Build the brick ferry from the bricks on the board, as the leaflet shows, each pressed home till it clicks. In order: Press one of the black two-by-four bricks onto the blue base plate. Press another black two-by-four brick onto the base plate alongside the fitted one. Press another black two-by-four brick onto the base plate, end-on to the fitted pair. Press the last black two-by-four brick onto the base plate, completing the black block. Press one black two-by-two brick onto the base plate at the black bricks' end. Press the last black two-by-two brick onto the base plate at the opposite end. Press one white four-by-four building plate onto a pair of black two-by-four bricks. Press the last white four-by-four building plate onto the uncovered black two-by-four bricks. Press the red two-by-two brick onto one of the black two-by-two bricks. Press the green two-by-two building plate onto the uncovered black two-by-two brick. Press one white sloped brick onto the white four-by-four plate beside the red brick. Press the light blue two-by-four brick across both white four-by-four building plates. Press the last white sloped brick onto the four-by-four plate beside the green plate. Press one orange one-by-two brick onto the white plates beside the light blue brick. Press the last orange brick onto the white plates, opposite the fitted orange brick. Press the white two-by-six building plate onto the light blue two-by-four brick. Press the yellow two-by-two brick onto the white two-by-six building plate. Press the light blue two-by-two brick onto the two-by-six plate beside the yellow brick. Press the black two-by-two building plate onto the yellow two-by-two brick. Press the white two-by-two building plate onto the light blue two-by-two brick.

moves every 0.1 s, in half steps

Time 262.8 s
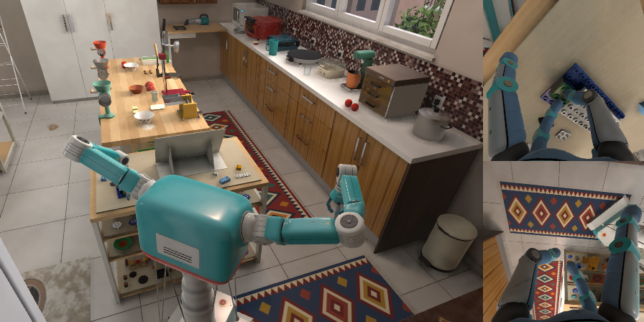C534 R616746514500600500406500533018t500484623i595500610m500516623r404500608e602701444 L354789594496600506409499458007t500510623i583500618m500489622r416500618e335690540

L501514502t500497499i503500499m500506498r499500499
L501508502t500502500i509500494m500499500r492500495
L501504502t500505500i510500493m500495500r489500492
L501498502t500506500i506500495m500494500r491500493
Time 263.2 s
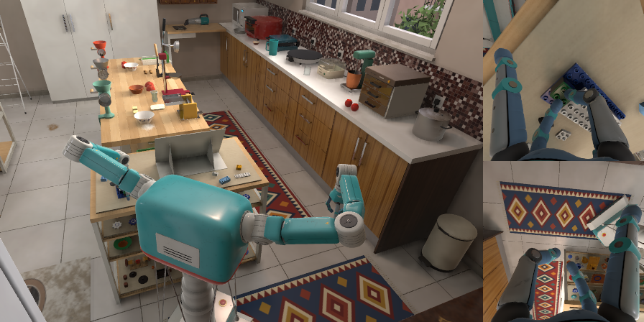C534 R615745514500600500406500533018t500484623i595500610m500516623r404500608e602701444 L354789594496600506409499458011t500512622i591500613m500488622r409500613e335690540

L503486501t500506501i505500496m500494501r493500494
L504472500t500505501m500494501r496500497
L515448498500502500500t500511500i503500497m500488500
L530428496499506498500t500511500i503500497m500488500e503486461
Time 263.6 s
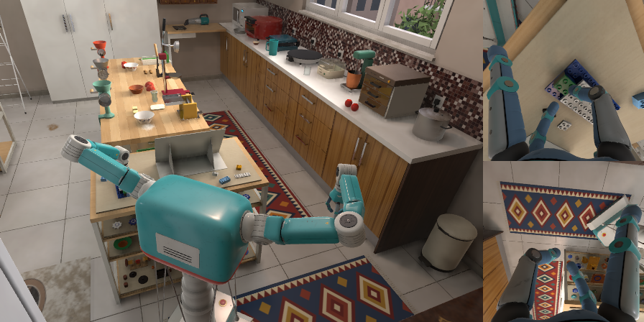C534 R615745514500600500406500533018t500484623i595500610m500516623r404500608e602701444 L356780594496600506409499459030t500522623i593500611m500479623r403500608e336688536

L557430495497512499500i503500497m500491500
L580448495497516499500
L599474496497516499500i503500497
L610494498499516498500i503500497
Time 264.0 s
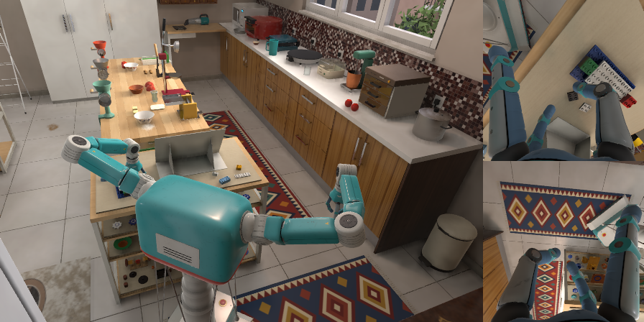C534 R615745514500600500406500533018t500484623i595500610m500516623r404500608e602701444 L374770592497600505405499470042t500528623i593500611m500472623r404500609e336688535

L612504502500516500500
L610504506500514500500
L607504512497514499500
L600504516497514499500
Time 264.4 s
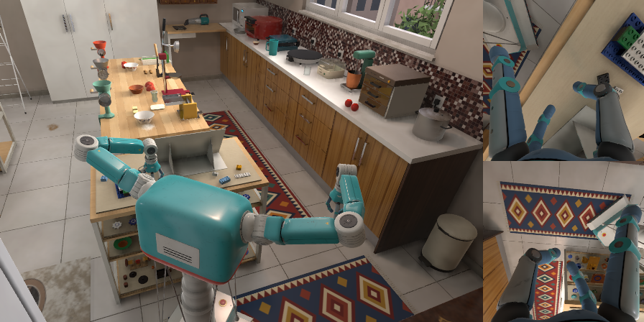C534 R615745514500600500406500533018t500484623i595500610m500516623r404500608e602701444 L397770593498600504402498481042t500528623i593500612m500472623r404500609e337698554

L568504514499510498500
L536502509499506498500
L519502505
L516502504500502500500
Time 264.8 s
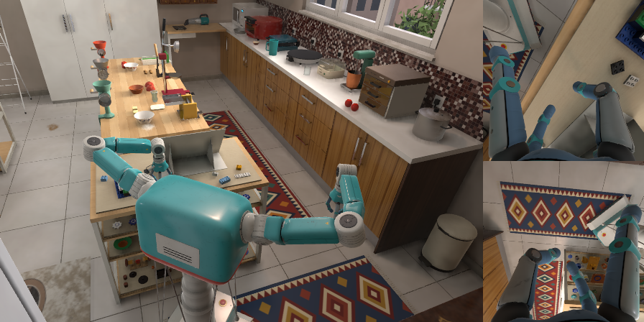C534 R615745514500600500406500533018t500484623i595500610m500516623r404500608e602701444 L404770594498600504401499485042t500528623i593500612m500472623r404500609e340706565

L516502507500504500500
L517504506
L519504505500502500500e511492515
L519504505500502500500e514474513
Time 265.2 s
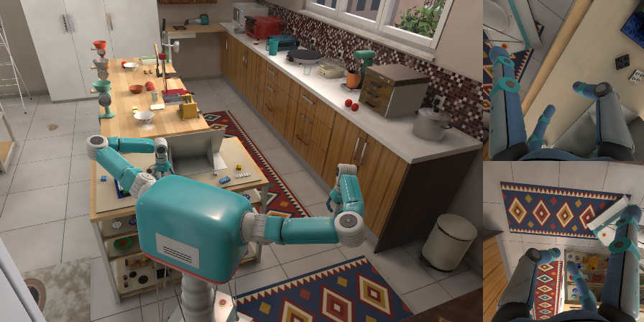C534 R615745514500600500406500533018t500484623i595500610m500516623r404500608e602701444 L408771595499600504401499487042t500528623i593500612m500472623r404500609e342707568

L517500506500504500500e520466511
L516502507e517468509
L517504506500502500500e520470511
L516502504500502500500e522468510
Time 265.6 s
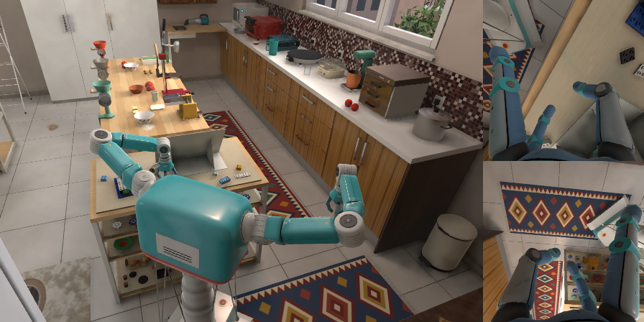C534 R615745514500600500406500533018t500484623i595500610m500516623r404500608e602701444 L411771596499600503401499489042t500528623i593500612m500472623r404500609e346700571

L529500511500506500500e537460520
L559502526498510501500e564458546
L584504537498514501500e583470563
L591504544498516501500e587482563
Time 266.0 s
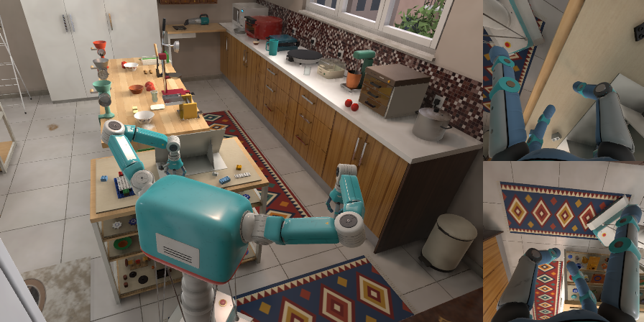C534 R616745514500600500406500533018t500484623i595500610m500516623r404500608e602701444 L425771602499600503400499497042t500528623i593500612m500472623r404500609e359692580

L589502550498516501500
L587502554499516498500
L584504557499516498500
L579504565497516499500
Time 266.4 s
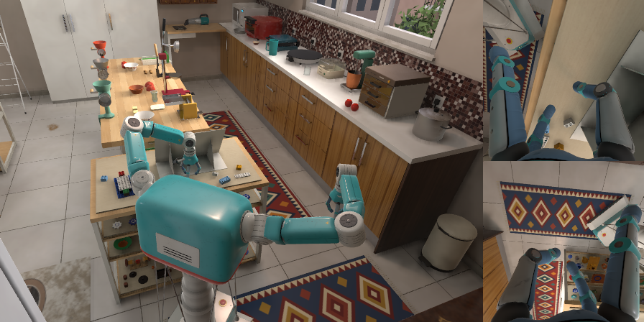C534 R615745514500600500406500533018t500484623i595500610m500516623r404500608e602701444 L443771614499600501400499510042t500528623i593500612m500472623r404500609e378692591

L578502570498516501500
L575502574500516500500
L571502579500516500500
L568504585500516500500
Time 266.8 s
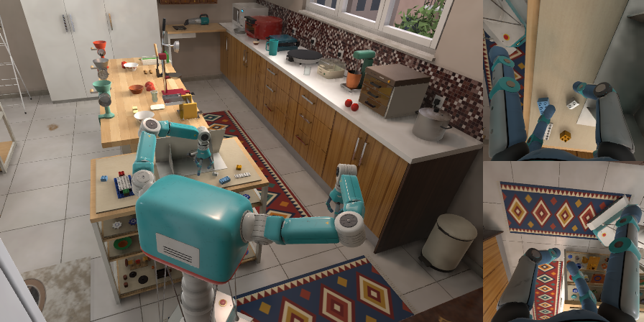C534 R615745514500600500406500533018t500484623i595500610m500516623r404500608e602701444 L459771630499600500402499522042t500528623i593500612m500472623r404500609e396697597

L564504586499512498500
L556502581499508498500
L542518568500506500500
L527552547
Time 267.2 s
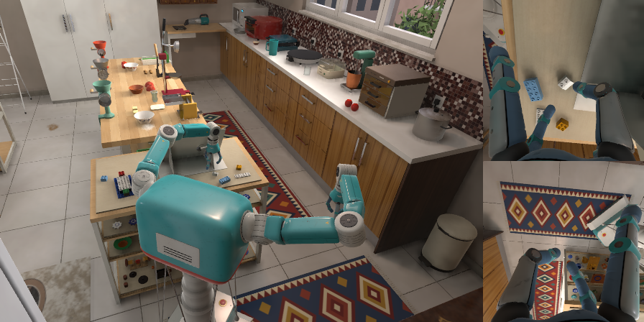C534 R616745514500600500406500533018t500484623i595500610m500516623r404500608e602701444 L470774645499600499404500528042t500528623i593500612m500472623r404500609e415707599

L514572529
L505568513
L500548504
L500524500
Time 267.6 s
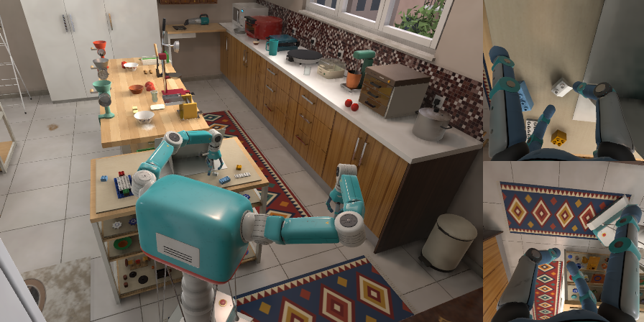C534 R616745514500600500406500533018t500484623i595500610m500516623r404500608e602701444 L471786648499600500404499528042t500528623i593500612m500472623r404500609e421716600

hold
hold
hold
L505508501
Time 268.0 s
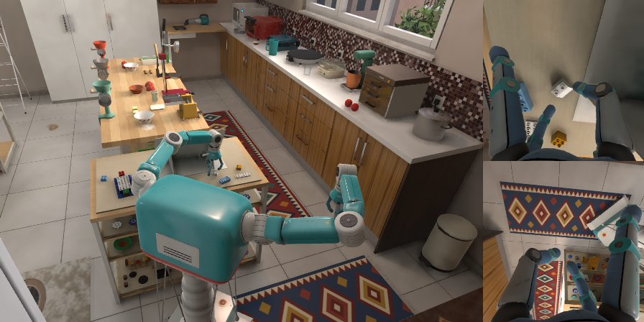C534 R616745514500600500406500533018t500484623i595500610m500516623r404500608e602701444 L471786648499600500404499528042t500528623i593500612m500472623r404500609e421716600

L510516501500502500500
L510526501
L508532502
L505532501502500499500
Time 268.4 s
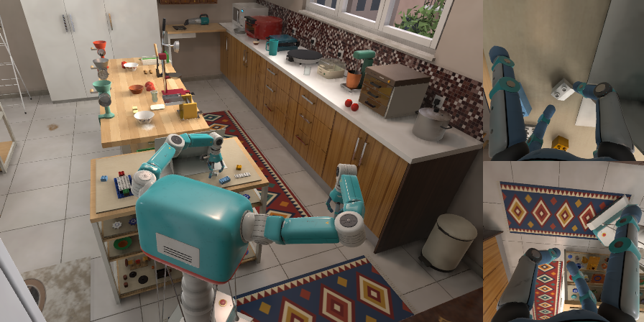C534 R616745514500600500406500533018t500484623i595500610m500516623r404500608e602701444 L473791648500600500404500529042t500528623i593500612m500472623r404500609e423720599

L503526501
L501518502
L503512501
hold
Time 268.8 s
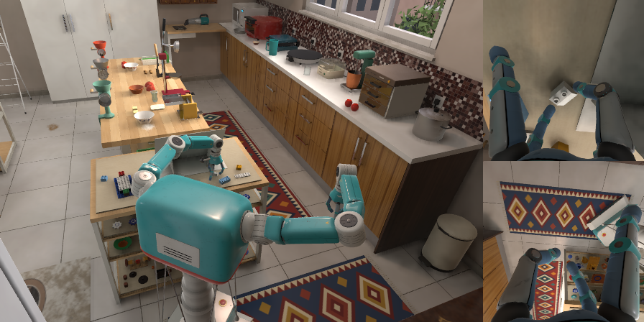C534 R616745514500600500406500533018t500484623i595500610m500516623r404500608e602701444 L473795648500600501404500528042t500528623i593500612m500472623r404500609e424722599

hold
L500502500t500496500m500504500
Lt500489500m500512500
Lt500494498i503500497m500509497
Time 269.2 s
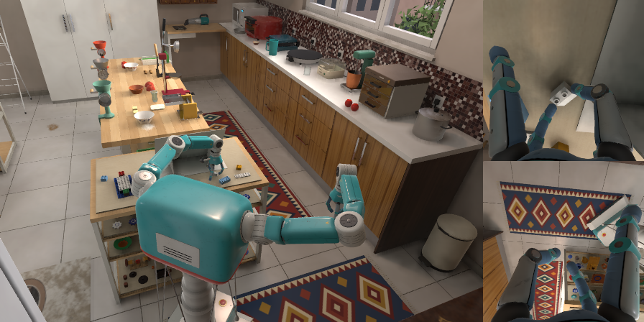C534 R616745514500600500406500533018t500484623i595500610m500516623r404500608e602701444 L473795648500600501404500529030t500522623i593500612m500478623r404500609e424722599

Lt500498500i504500497m500502500
Lt500495498m500507498
Lt500485494i501500499m500519492r502500502
Lt500477488i498500502m500530482r505500504
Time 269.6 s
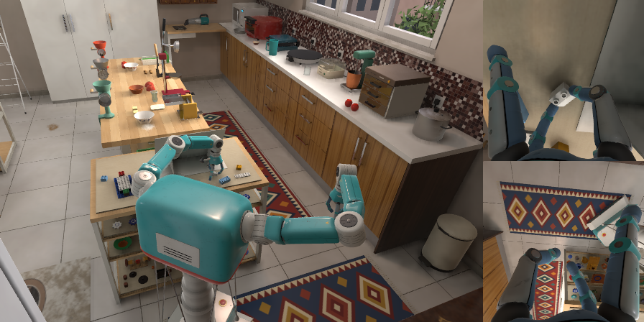C534 R616745514500600500406500533018t500484623i595500610m500516623r404500608e602701444 L473795648500600501404500529026t500520623i593500611m500480623r405500609e424722599

Lt500476486i495500504m500532478r506500505
Li495500504r505500504
Li495500504r505500504
Li496500503m500532479r505500504
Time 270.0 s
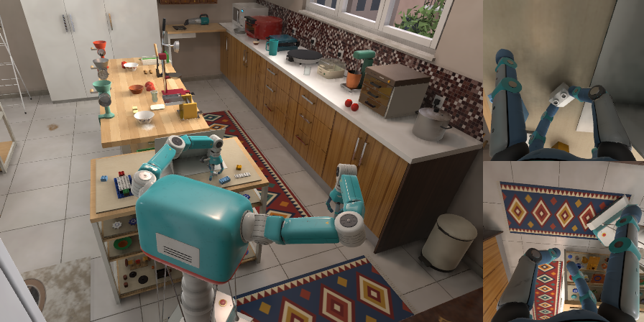C534 R616745514500600500406500533018t500484623i595500610m500516623r404500608e602701444 L473795648500600501404500529025t500519622i588500616m500480622r411500614e424722599

Li497500502r506500504
hold
hold
Li498500501r503500502
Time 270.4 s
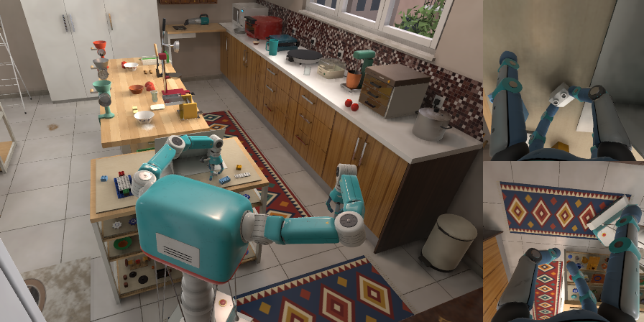C534 R616745514500600500406500533018t500484623i595500610m500516623r404500608e602701444 L473795648500600501404500529025t500519622i585500617m500480622r416500618e424722599

Lr504500502
L502504499i497500502r503500502
hold
Li497500501r502500501
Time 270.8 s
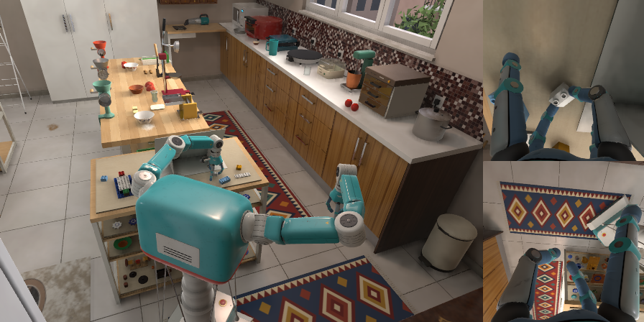C534 R616745514500600500406500533018t500484623i595500610m500516623r404500608e602701444 L473795648500600501404500529025t500519622i582500619m500480622r419500620e423722599

Li499500500r501500500
hold
L500498500i497500501r501500500
L500488500i496500502r502500501
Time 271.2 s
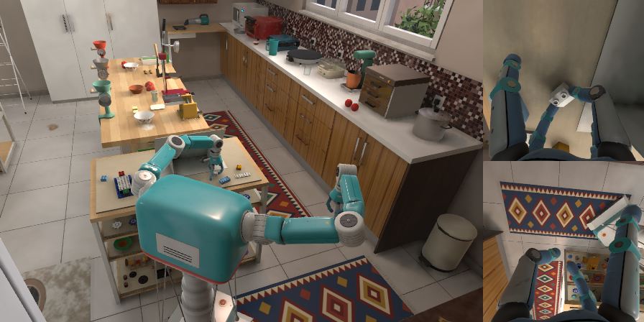C534 R616745514500600500406500533018t500484623i595500610m500516623r404500608e602701444 L473794648500600500404500529025t500519622i580500620m500480622r421500620e423722599

L498474497
L491458489i496500502r503500501
L478446474500502500500
L461442453e428422500
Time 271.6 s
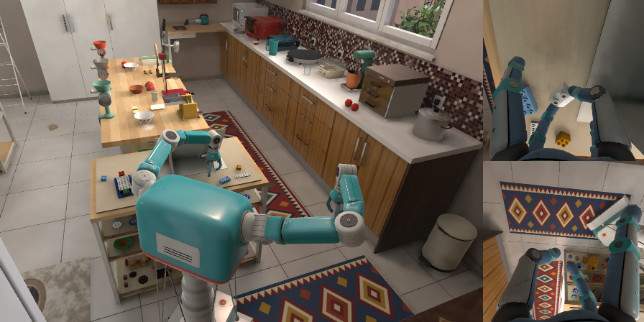C534 R616745514500600500406500533018t500484623i595500610m500516623r404500608e602701444 L470784643500600501404500529025t500519622i576500622m500480622r424500622e417714600

L446448439e411424494
L436456433
L428462436498498501500
L419470441498494501500
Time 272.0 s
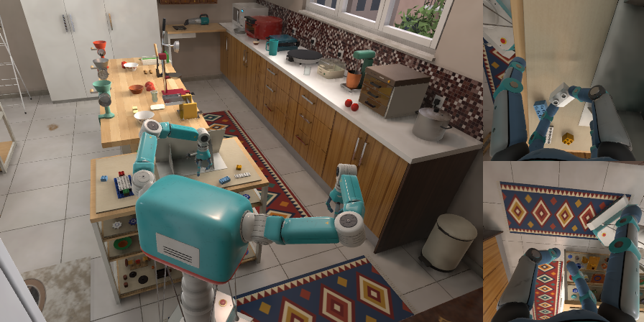C534 R616745514500600500406500533018t500484623i595500610m500516623r404500608e602701444 L454774630500600501404500528025t500519622i575500622m500480622r424500622e397700598

L414474448498488501500
L409480458498484501500
L403484468498480501500
L400486475498476501500
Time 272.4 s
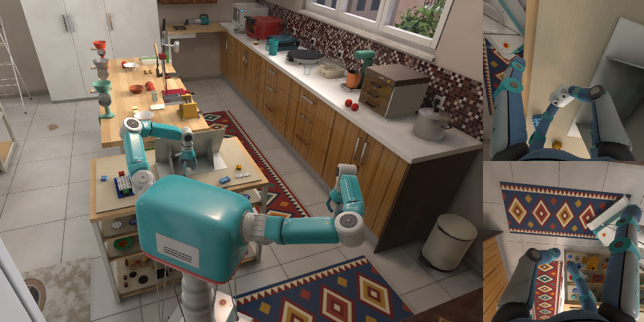C534 R616745514500600500406500533018t500484623i595500610m500516623r404500608e602701444 L434769621500600501401500515025t500519622i575500622m500480622r424500622e376694591

L398490480498474501500
L397494486500472500500
L396496489500472500500
L395498491498472501500
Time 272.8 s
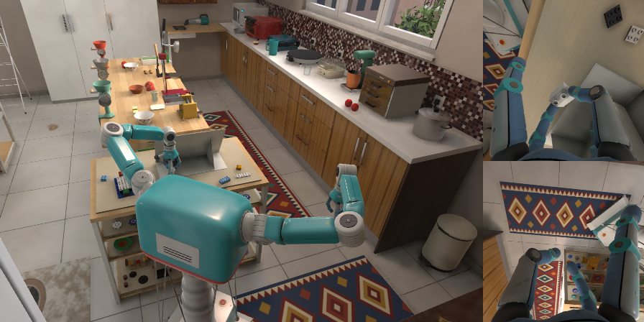C534 R615745514500600500406500533018t500484623i595500610m500516623r404500608e602701444 L414767618500600501400500497025t500519622i575500622m500480622r424500622e357695579

L396502496498472501500
L395506499498474501500
L394508501499476503500
L394512501499480503500
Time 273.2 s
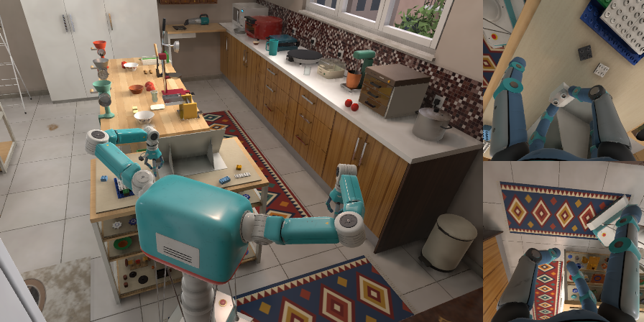C534 R615745514500600500406500533018t500484623i595500610m500516623r404500608e602701444 L388768618500600500403500475025t500519622i575500622m500480622r424500622e344698567

L396514505500484500500
L398516508500486500500
L398516511498488501500
L398516511498490501500
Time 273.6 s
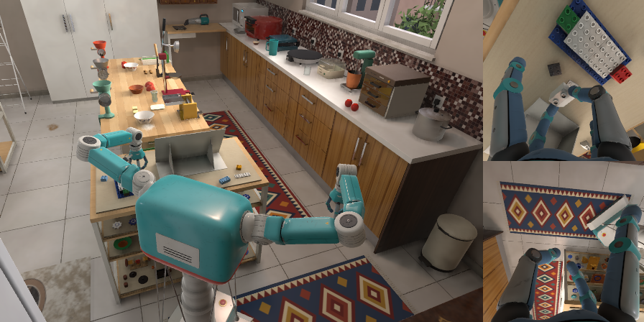C534 R615745514500600500406500533018t500484623i595500610m500516623r404500608e602701444 L365771620500600499406500466025t500519622i575500622m500480622r424500622e337701557

L398518511501490502500
L398518511501490502500
L411522510500492500500
L432530510500492500500
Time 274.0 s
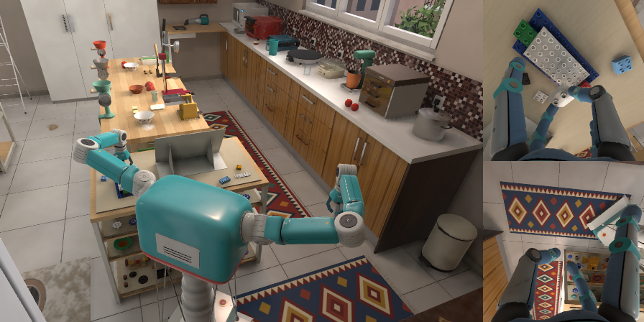C534 R615745514500600500406500533018t500484623i595500610m500516623r404500608e602701444 L344775622500600500409500459025t500519622i575500622m500480622r424500622e335702554

L457532506
L483528503
L498518501
L501510502
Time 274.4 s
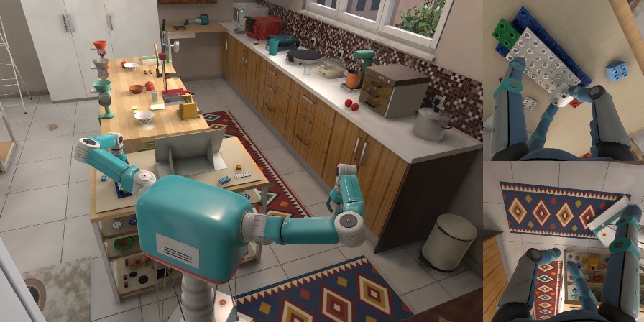C534 R615745514500600500406500533018t500484623i595500610m500516623r404500608e602701444 L340780623500600500409500458025t500519622i575500622m500480622r424500622e336703555

hold
hold
hold
hold
L504500502
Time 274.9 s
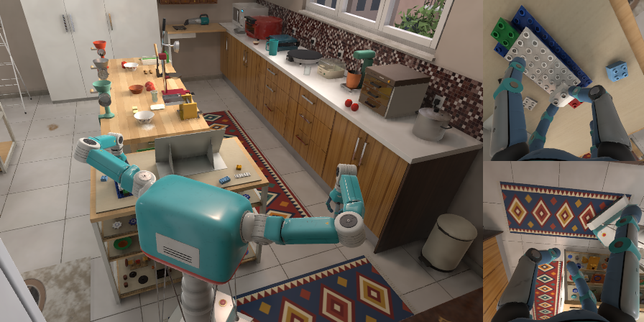C534 R615745514500600500406500533018t500484623i595500610m500516623r404500608e602701444 L340780623500600500409500458025t500519622i575500622m500480622r424500622e336703555

hold
L504500502
hold
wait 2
L501516502
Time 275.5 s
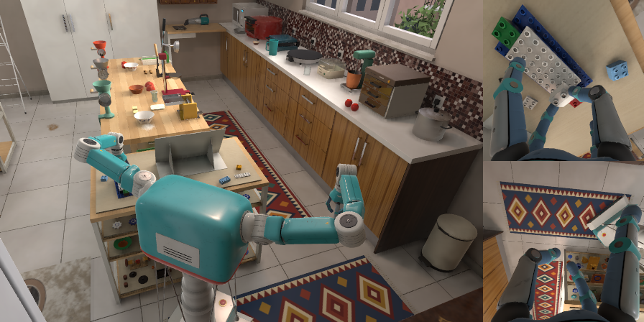C534 R615745514500600500406500533018t500484623i595500610m500516623r404500608e602701444 L341780623500600500409500458025t500519622i575500622m500480622r424500622e336703556

L501530502499500498500
L499530503
L499520503
L501510502
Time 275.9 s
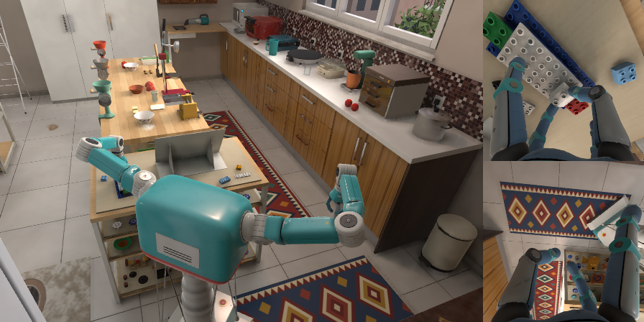C534 R615745514500600500406500533018t500484623i595500610m500516623r404500608e602701444 L340785623501600499409500458025t500519622i575500622m500480622r424500622e337703558

L501506502
hold
hold
hold
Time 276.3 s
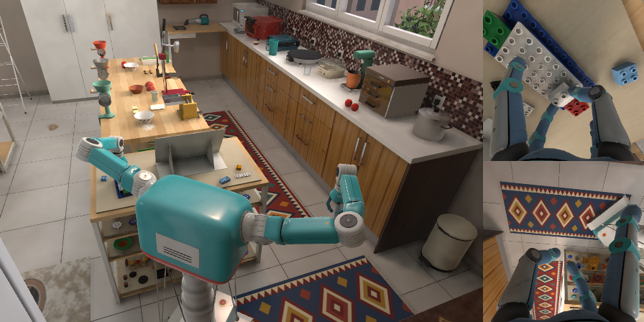C534 R615745514500600500406500533018t500484623i595500610m500516623r404500608e602701444 L340786623501600499409500458025t500519622i575500622m500480622r424500622e337703558

L503504501500498500500
L503508501
L501516502
L501524502
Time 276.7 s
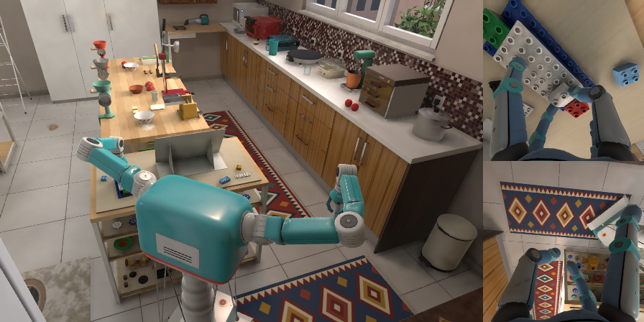C534 R616745514500600500406500533018t500484623i595500610m500516623r404500608e602701444 L340787623501600500410501457025t500518622i575500622m500480622r424500622e337703558

L501526502
L501524502
L501524502
L501524502498500501500
hold
